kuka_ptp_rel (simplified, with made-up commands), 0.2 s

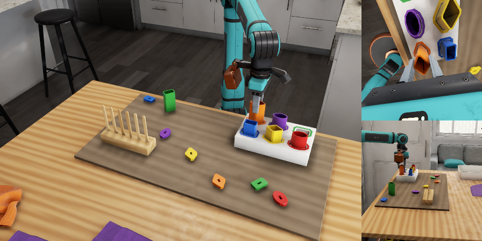R joints -40 -18 113 0 85 118, 373 268 994, -1 1 -100, 98 22 0, 36. Camera 1287 686 1652, -62 -52 -59, -62 78 -4

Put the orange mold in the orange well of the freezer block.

PTP_REL {A1 0.00, A2 0.04, A3 1.71, A4 0.00, A5 -1.74, A6 -0.02}
GRIP(25.6)
